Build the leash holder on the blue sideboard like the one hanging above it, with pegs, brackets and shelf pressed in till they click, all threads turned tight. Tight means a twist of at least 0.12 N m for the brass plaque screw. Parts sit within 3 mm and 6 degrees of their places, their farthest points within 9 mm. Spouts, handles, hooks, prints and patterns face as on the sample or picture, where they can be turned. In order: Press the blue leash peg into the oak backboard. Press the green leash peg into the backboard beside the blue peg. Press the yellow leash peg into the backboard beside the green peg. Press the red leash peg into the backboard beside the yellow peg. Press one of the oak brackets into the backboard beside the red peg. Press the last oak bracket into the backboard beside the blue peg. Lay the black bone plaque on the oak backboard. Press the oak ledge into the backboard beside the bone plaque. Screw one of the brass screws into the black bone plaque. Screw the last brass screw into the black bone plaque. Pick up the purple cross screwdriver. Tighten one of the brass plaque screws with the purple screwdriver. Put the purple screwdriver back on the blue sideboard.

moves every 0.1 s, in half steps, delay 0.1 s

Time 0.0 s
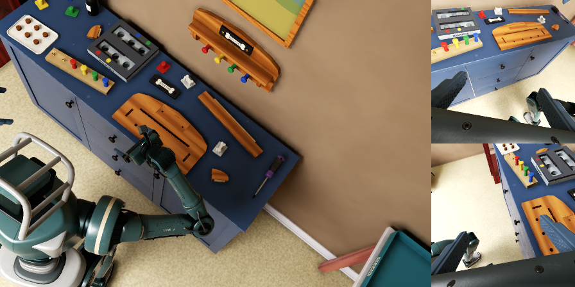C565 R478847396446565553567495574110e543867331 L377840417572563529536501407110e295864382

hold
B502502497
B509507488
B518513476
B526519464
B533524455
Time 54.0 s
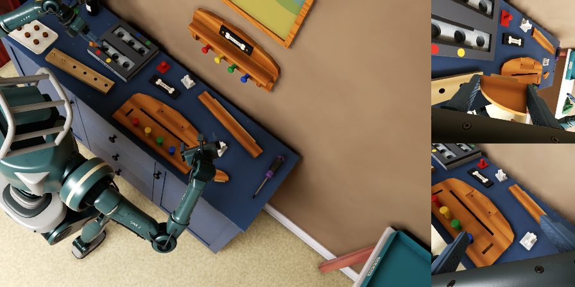C565 R539860407497564576592471528110e514879319 L438864503567571479555433450069e337857492

L507498482484486507500
L502500496
L500500500
hold
L500500498498498502500
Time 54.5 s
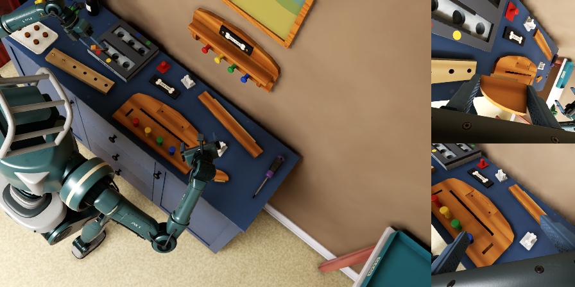C565 R539860407497564576592471528110e514879319 L440863498566572477564431465069e339856493

L505498486490490505500
L512498473479480511500
L514498467475476515500
L514500467475476515500
L514500469475476515500
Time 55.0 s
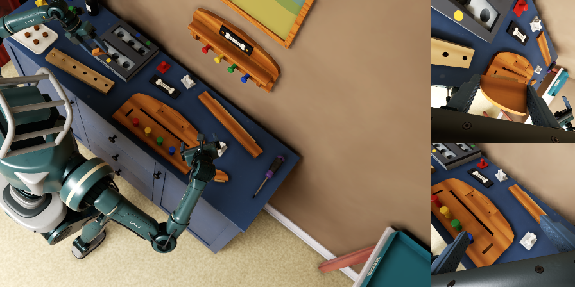C565 R539860407497564576592471528110e514879319 L442863493563574476573433486069e341856494

L514500469475476515500
L516502467475476515500
L516504467475474515500
L514504467475474515500
L514504469475476515500
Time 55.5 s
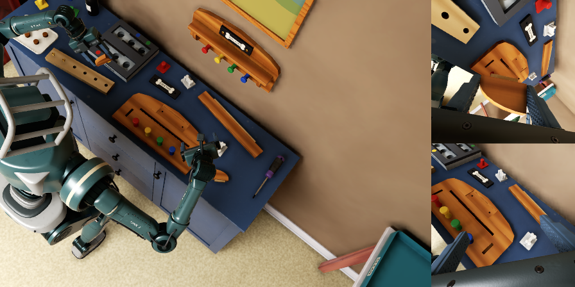C565 R539860407497564576592471528110e514879319 L446863484559576472581445519069e347855495

L514506469477476515500
L516508469477474517500
L516508471477474517500
L516510471477474517500
L514512471477474515500
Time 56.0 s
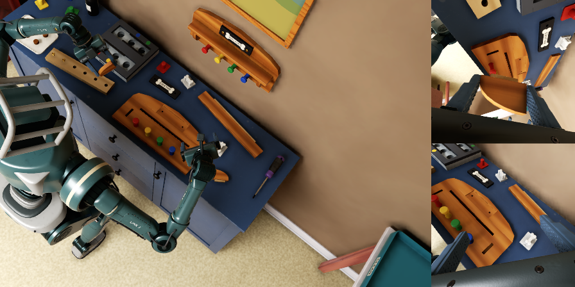C565 R539860407497564576592471528110e514879319 L451865475554578469579465550069e353855497

L514512471479474515500
L516514471479474517500
L516514473479476517500
L513514479483478515500
L511512481485482511500
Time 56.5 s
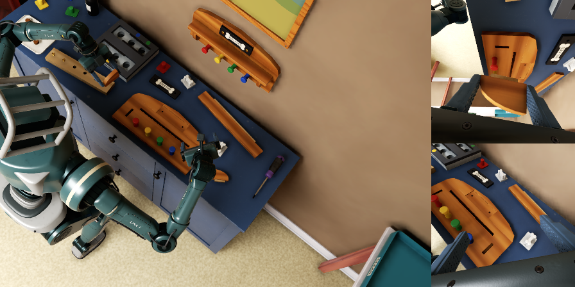C565 R539860407497564576592471528110e514879319 L455869467550580466568489572069e359855497

L511512481487486509500
L511514481492488508500
L515522477496492506500
L522530471496496502500
L526538469
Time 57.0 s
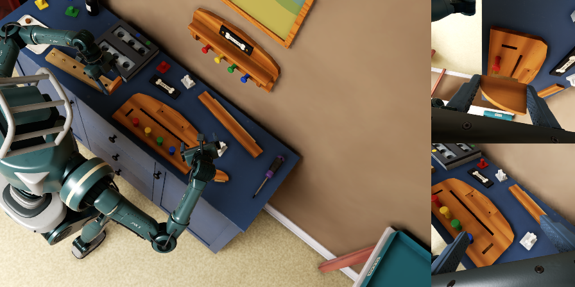C565 R539860407497564576592471528110e514879319 L459874461548580465560500580069e364857497

L526546469500500500500
L525552473
L523554479
L521556485
L519558489
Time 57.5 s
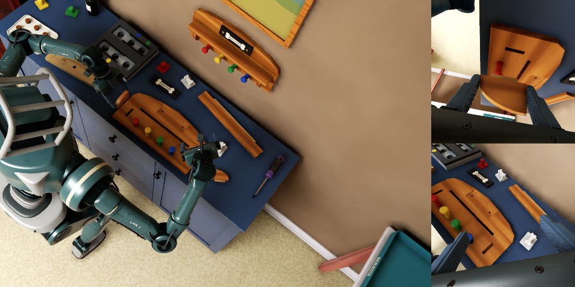C565 R539860407497564576592471528110e514879319 L466888454548580464559500580069e370863495

L518560497
L516560501
L512554505
L508542506
L504522504
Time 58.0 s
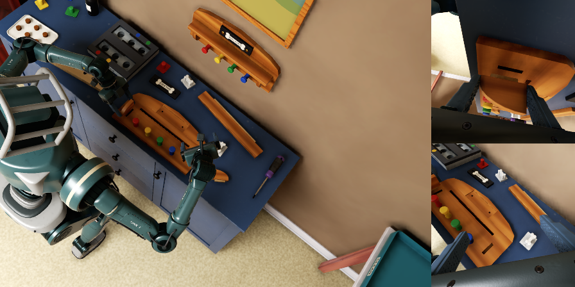C565 R539860407497564576592471528110e514879319 L470904454548580464559500580069e372871492

hold
L500500500
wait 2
L506504502500498500500
L510508505
L508510502502498502500
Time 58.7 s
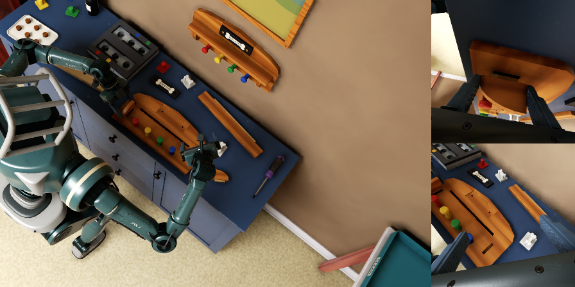C565 R539860407497564576592471528110e514879319 L471906455548580465559500581069e372872491

L504510502
L502514502
L500516500
L500510500
hold
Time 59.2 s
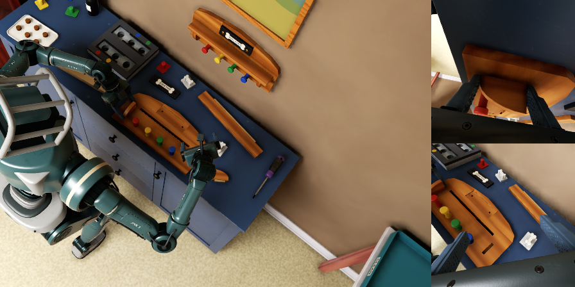C565 R539860407497564577592471528110e514879319 L472909455548581466558500581069e373873491

hold
L498516500
L498526500
L496536500
L496546500
L496546500
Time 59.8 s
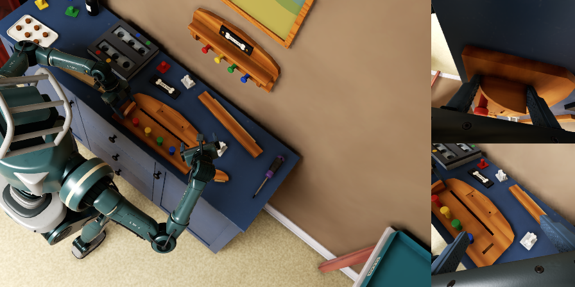C565 R539860407497564577592471528110e514879319 L472910455549580465559500581069e373874491

hold
hold
L496532500
L498520500
L498510500
L500500500
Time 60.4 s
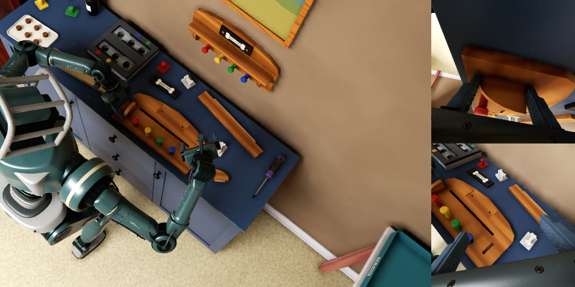C565 R539860407497564577592471528110e514879319 L472910455549580465559500581069e372874491

L500498500
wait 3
L500508502
L498514500
L498510500
L500506500502500502511
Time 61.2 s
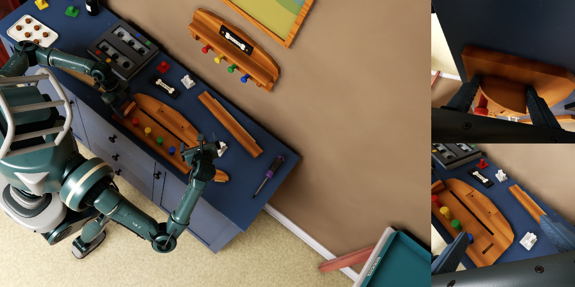C565 R539860407497564577592471528110e514878319 L472910455549580465558500581069e372874490

hold
hold
hold
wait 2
L498502500
hold
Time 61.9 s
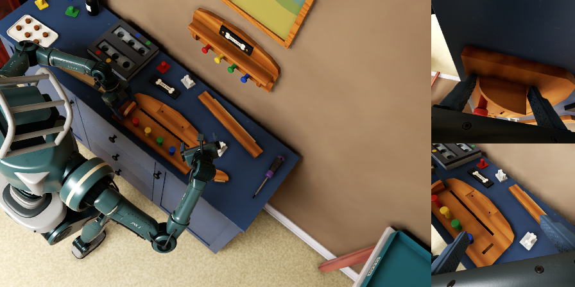C565 R539860407497564577592471528110e514879319 L472910455548581465558500581080e373874491

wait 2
L500500500
L494486504
L490470507
L487460509
L487458509
L492454508
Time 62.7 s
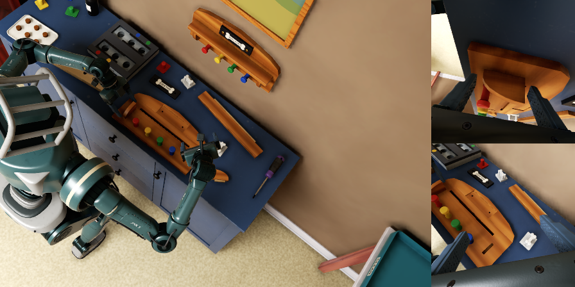C565 R539860407497564577592471528110e514879319 L470904456548581466558500581080e371872492

L494454506500500502500
L496458504e503472510
L498466500
L500482498
L502494500
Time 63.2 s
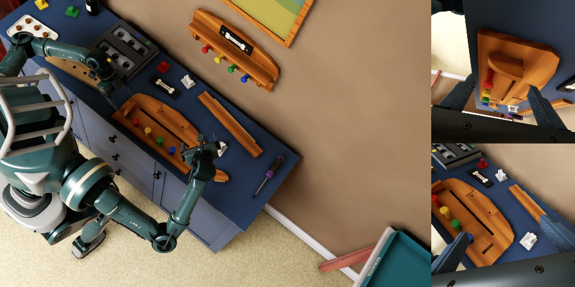C565 R539860407497564577592471528110e514879319 L468893458548581466558500581080e371865494

hold
L500500500
hold
B500497500
B500494500
B500489501
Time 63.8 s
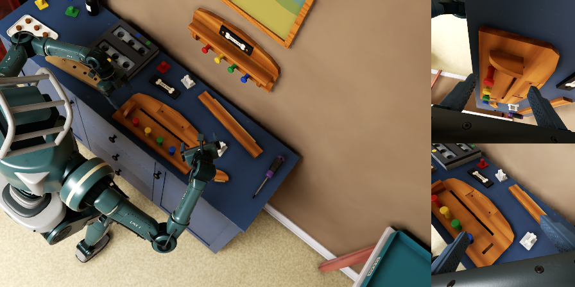C565 R540860407497564576592471528110e514879319 L468892458548581466558500581080e372865494

B500485501
B500481501
B499478501
B499474501
B500471501
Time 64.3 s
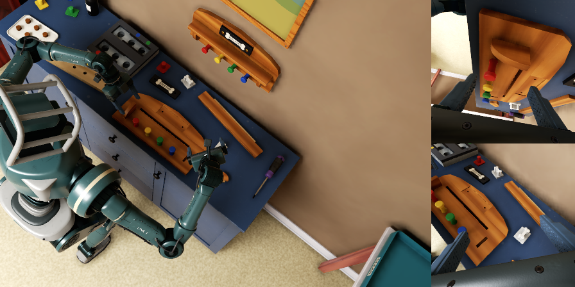C565 R546860402497564576591471528110e521879314 L475892452548581466558500581080e378865488

B500469501
B500467501
B500465501
B500464502
B500463502
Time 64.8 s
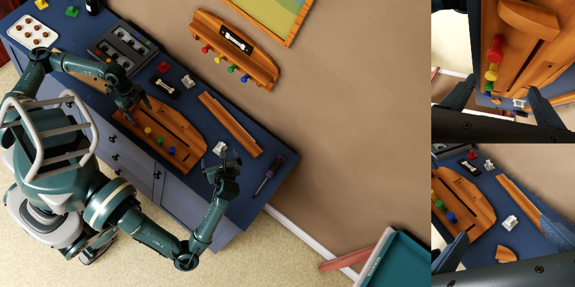C565 R560860391497564576591471528110e536879303 L489892441548581466558500582080e392865477

B500463502
B500463501
B500464501
B500465501
B500468502
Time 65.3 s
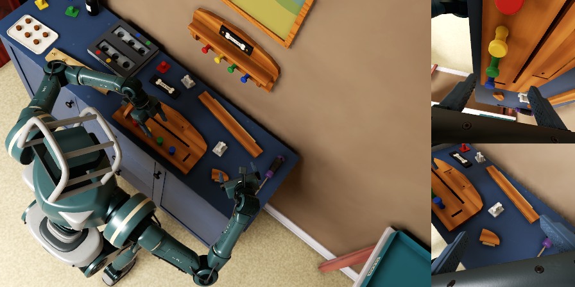C565 R576860380496564576591471529110e552879291 L504892429548581466557500582080e407865464

B500470502
B500472501
B500475500
B499478501
B499482501
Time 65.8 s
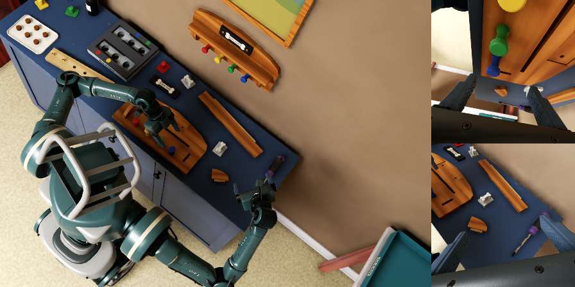C565 R589860370496564576591471529110e565879282 L517892419548581466557500582080e420865454

B500486501
B500491500
B500495500
hold
hold
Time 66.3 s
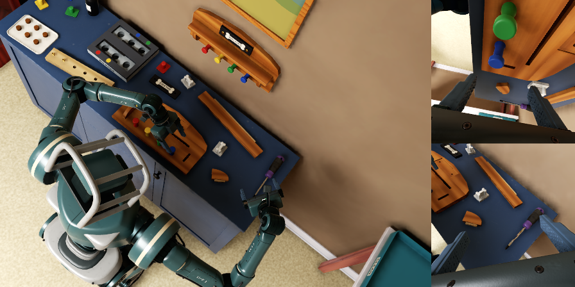C565 R594860366496564576591471530110e571879278 L522892415548581467557500582080e425865450

hold
R500500502
R500502506500502500500
R499504516498504500500
R497506526498506500500e508488500
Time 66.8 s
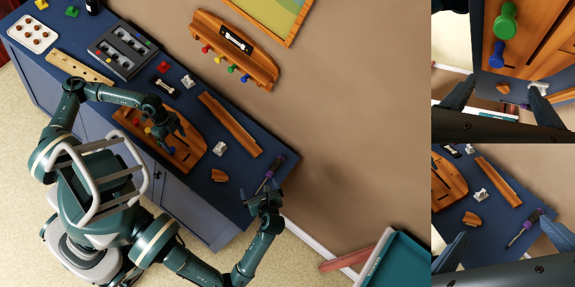C565 R594860367496564576591471529110e571879278 L522892415548581467557500582080e424865450

R496510532498510500500e508484498
R494514538498512500500e510480499
R492516542498512500500e512478499
R489522545498512500500e512474499
R485526545500512500500e512472499
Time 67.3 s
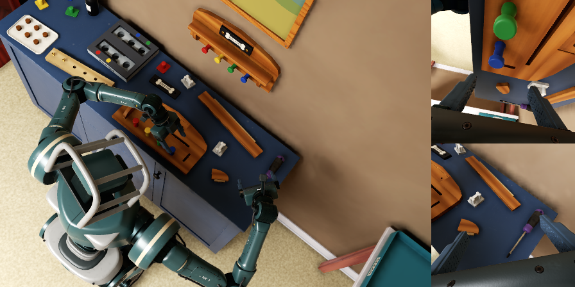C565 R593864376503566575593472521110e574874278 L522892415548581467557500582080e425865450

R482528543502514500500e510472497
R480534541502514500500e510470495
R478538535504512502500e510464495
R472542529506510504500e507468486
R471546522506508504500e505470486
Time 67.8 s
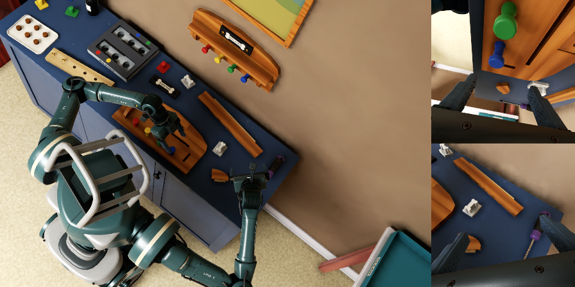C565 R588873387512566574596472509110e577865277 L522892415548581467557500582080e425865450

R469546514506506506500e505466488
R466548506505504510500e503466486
R466546500505504510500e501468486
R466544494505504512500e499472486
R466540490503502514500e499474486
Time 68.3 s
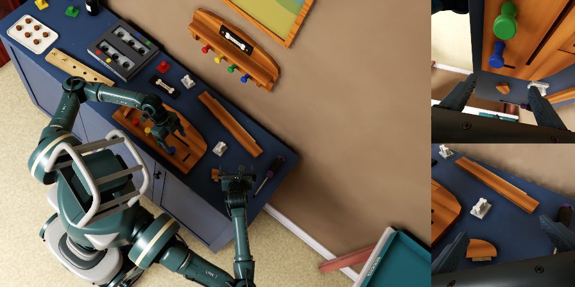C565 R579886391512563577598479502110e578857274 L522892415548581467557500582080e425865450

R467536486503500512500e497480486
R471530484503500512500e497480486
R475526487501500512500e499482490
R481520489501502510500
R485516489502500508500
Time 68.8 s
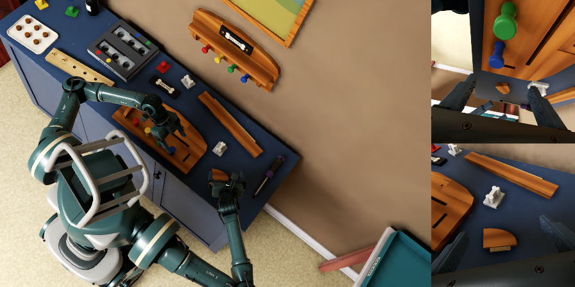C565 R571895387506561579600491500110e577851270 L522892415548581467557500582080e425865450

R490510493
hold
hold
hold
R500486500500502502500
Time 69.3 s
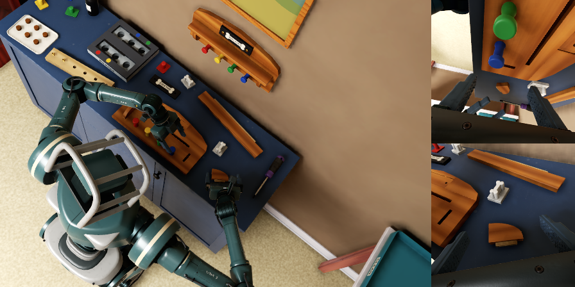C565 R569897386503561579600495500110e577850269 L522892415548581467557500582080e425865450

R500476500500504502474
R498494502500504502500
R498522506500504504500
R498540508502504504500
R500544508502504504500
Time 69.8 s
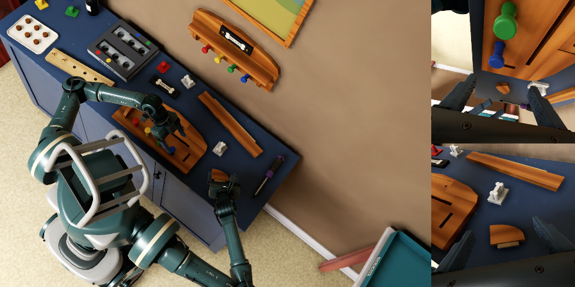C565 R568898387504561579600498496086e577851270 L522892415548581467557500582080e425865450

R500534506500504504500
R500522504500504502500
R500512502
hold
hold
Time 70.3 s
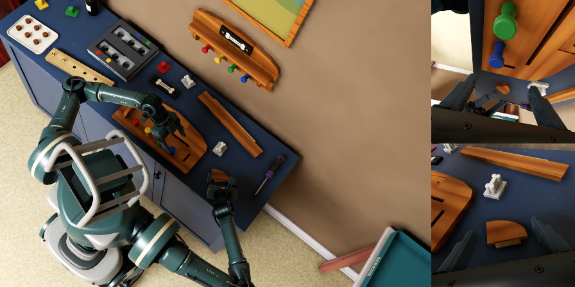C565 R568905388505560580600500493084e577856272 L522892415548581467557500582080e425865450

hold
hold
hold
R502498500
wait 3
R500516500
R500532498
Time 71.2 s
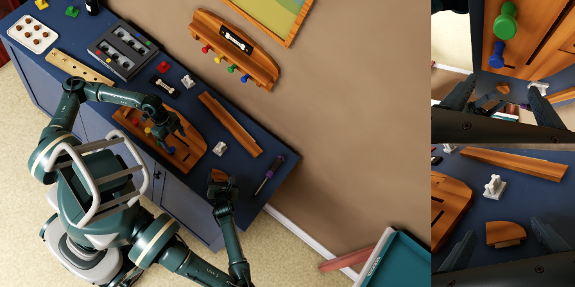C565 R568905388505560580600500493084e577856272 L522892415548581467557500582080e425865450

R500536500
R500530502
R500524506
R500520506
hold
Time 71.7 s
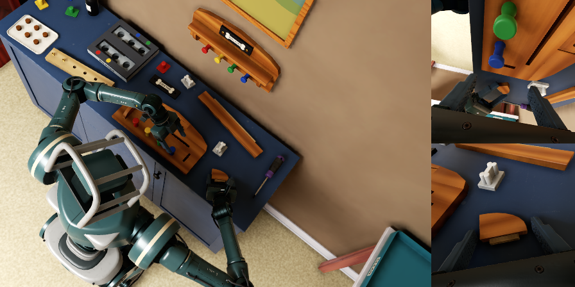C565 R568913389505560580600500493084e577860273 L522892415548581467557500582080e425865450

R498506502500500502460
R498506502500500502460
R502506500498500500460
R502506500498500500460
R502506500498500500490
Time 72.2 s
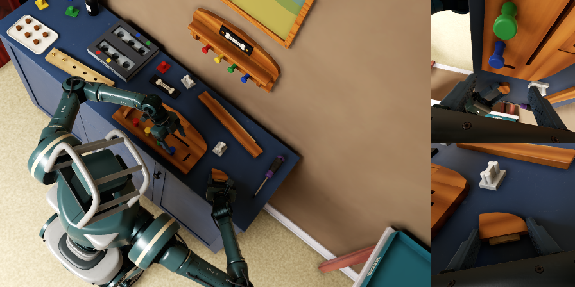C565 R568913389504560580600501494069e577861273 L522892415548581467557500582080e425865450

R502506500500500500490
R502506500500500500490
hold
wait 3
R502488500500498498500
R502466502504494496500
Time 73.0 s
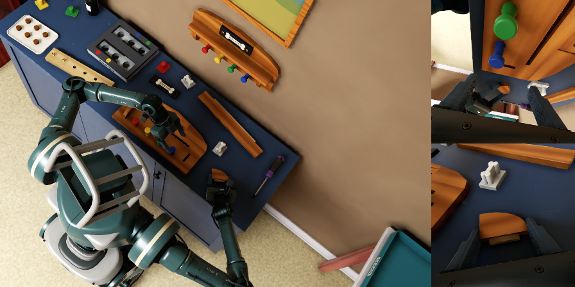C565 R568913389504560580600501494069e577861273 L522892415548581467557500582080e425865450

R496444508510488495500
R489432509517484491500
R485428515521482489500
R479428519523482489500 L500496500500500502460
R473430525523482489500 L500480500498498506460
